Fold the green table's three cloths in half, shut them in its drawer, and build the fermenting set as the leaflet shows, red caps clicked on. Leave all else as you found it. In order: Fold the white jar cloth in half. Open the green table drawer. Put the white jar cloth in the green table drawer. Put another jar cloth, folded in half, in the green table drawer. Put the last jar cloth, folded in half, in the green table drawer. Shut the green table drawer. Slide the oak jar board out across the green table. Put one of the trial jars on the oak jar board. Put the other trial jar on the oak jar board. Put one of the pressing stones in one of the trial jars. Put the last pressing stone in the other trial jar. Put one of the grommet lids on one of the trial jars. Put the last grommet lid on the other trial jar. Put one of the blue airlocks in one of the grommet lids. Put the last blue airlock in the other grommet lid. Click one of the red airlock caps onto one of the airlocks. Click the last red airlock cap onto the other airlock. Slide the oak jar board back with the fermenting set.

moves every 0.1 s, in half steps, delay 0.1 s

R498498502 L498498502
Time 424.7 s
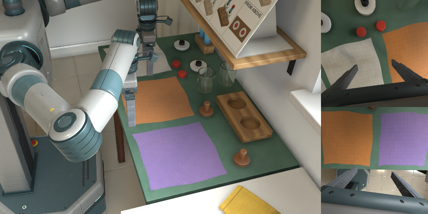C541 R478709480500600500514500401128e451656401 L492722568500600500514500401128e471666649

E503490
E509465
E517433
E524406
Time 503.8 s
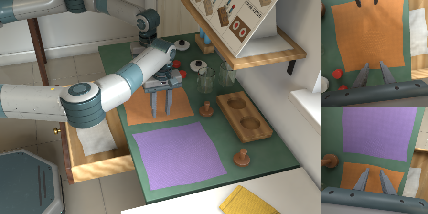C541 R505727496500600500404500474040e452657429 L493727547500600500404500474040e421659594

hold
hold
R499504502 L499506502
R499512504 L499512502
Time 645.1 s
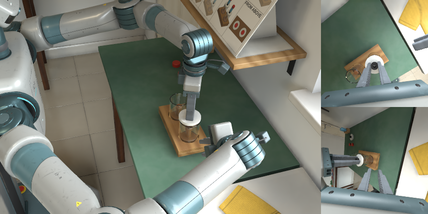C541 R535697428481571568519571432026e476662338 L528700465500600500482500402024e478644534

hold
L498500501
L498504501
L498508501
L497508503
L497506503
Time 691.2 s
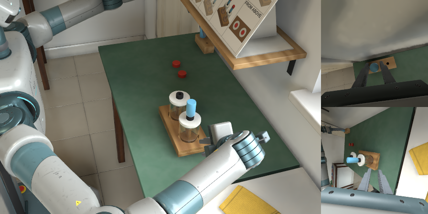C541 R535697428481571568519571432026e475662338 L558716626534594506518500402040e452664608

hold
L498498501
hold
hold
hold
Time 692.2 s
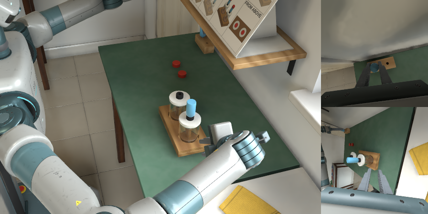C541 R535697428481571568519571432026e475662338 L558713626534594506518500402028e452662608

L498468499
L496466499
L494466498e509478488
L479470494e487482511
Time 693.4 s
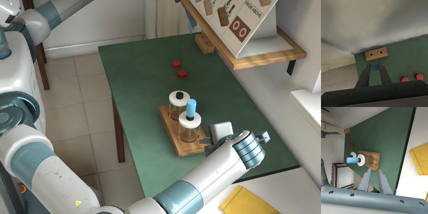C541 R535697428481571568519571432026e475662338 L541701619534594506516501401028e435657621

L390476440499508502500e423490542
L390478440499508502500
L393476435499508502500
L418474412498508501500
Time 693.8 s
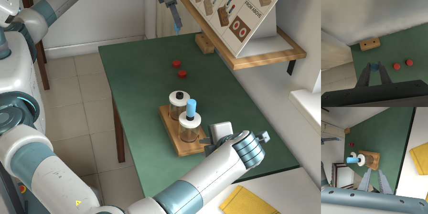C541 R535697428481571568519571432026e476662338 L522697608535594505512501401028e419656630

L441472387498508501500
L461472366498510501500
L469470358499510502500e542470474
L472468354499508502500
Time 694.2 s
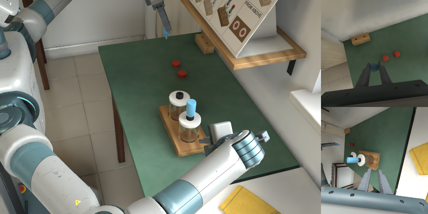C541 R535697428481571568519571432026e476662338 L514693594535594503508500400028e418654631

L472468354499508502500
L474468355498508501500
L476470355498508501500
L490476357498508499500e573462441
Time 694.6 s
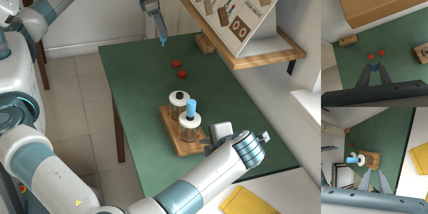C541 R535697428481571568519571432026e476662338 L510689570534594502504501400028e427649625

L505480361500508500500
L517486364500508500500
L523488365
L525488364498506499500
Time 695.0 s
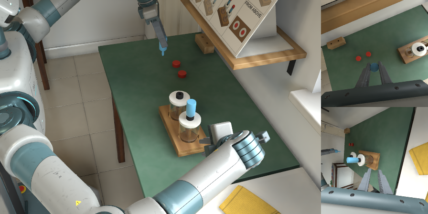C541 R535697428481571568519571432026e476662338 L510685545534594500499501400028e443641611

L525486364498508499500e578472407
L525488364
L525488366499508498500
L527488366
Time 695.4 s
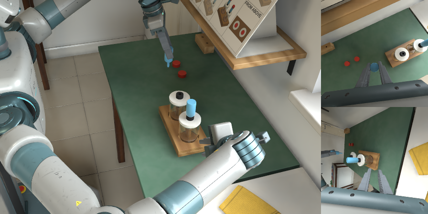C541 R535697428481571568519571432026e476662338 L514684526534594499496500400028e452638600

L526488370499506498500
L520494392
L515500417
L512504439500502500500
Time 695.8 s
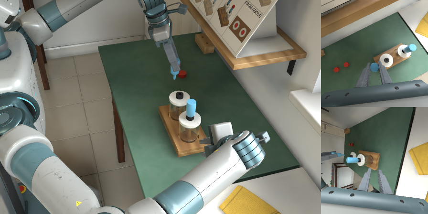C541 R535697428481571568519571432026e476662338 L519682505534594498493500400028e462635584

L512506447
L511506451e521498452
L510508453e518498455
L507504467
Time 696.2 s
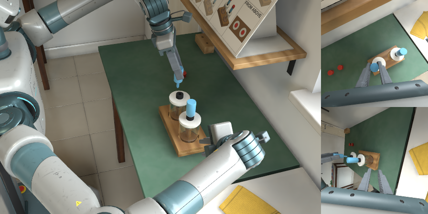C541 R535697428481571568519571432026e476662338 L521683496534594498492500400028e467635575

L503502482
L500498494499500498500
hold
hold
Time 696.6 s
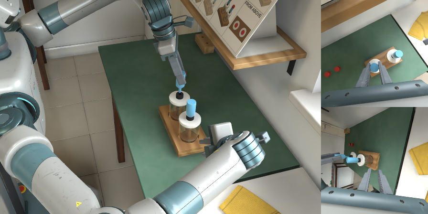C541 R535697428481571568519571432026e476662338 L523684491534594498492500400028e468634571

hold
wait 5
L497504503
L498508506
L498510506
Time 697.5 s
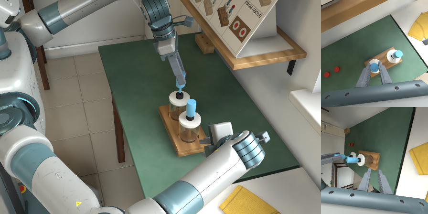C541 R535697428481571568519571432026e476662338 L523684492534594497492500400028e468634572

L497510503
L498508501
L498508501
L498508501
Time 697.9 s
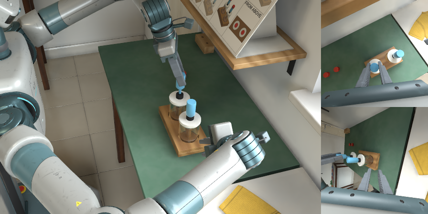C541 R535697428481571568519571432026e476662338 L523686492534594497492500400028e468635572

L498508501
hold
hold
hold
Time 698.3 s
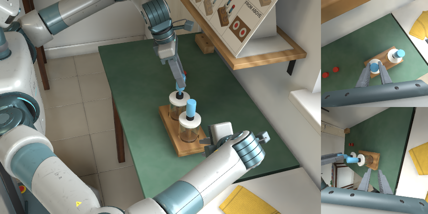C541 R535697428481571568519571432026e476662338 L523688492534594497492500400028e468636572

hold
L498502501
L498508501
L498510501
L498512501
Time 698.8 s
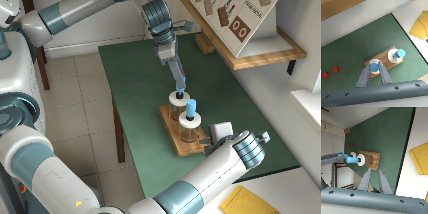C541 R535697428481571568519571432026e476662338 L523689492534594497492500400028e468637572

L498512501
L496512501
L496512501
L498512501
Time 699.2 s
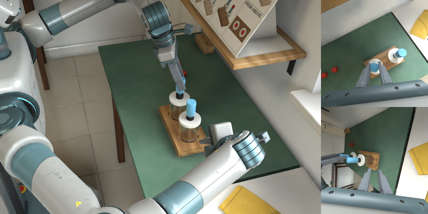C541 R535697428481571568519571432026e476662338 L523691492535594497492500400028e469638572

L498508501
hold
hold
hold
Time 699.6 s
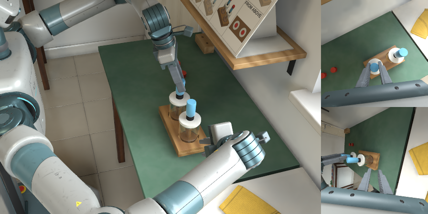C541 R535697428481571568519571432026e476662338 L523692492534594497492500400028e469639573

L498502501
L498506501
L498510501
L498512501
L498514501
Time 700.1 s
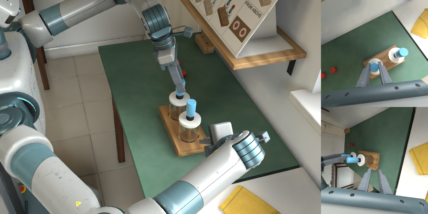C541 R535697428481571568519571432026e476662338 L523693492535594497492500400028e469639573

L498518501
L498520501499500502500
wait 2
L498510501
L498500501499500502516
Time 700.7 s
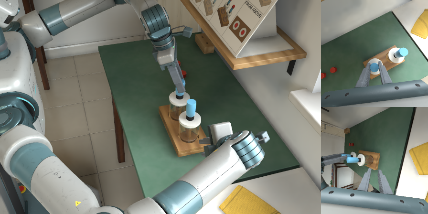C541 R535697428481571568519571432026e476662338 L523693492535594497492500400028e469640573

hold
L498498501
L498492501500500500500
hold
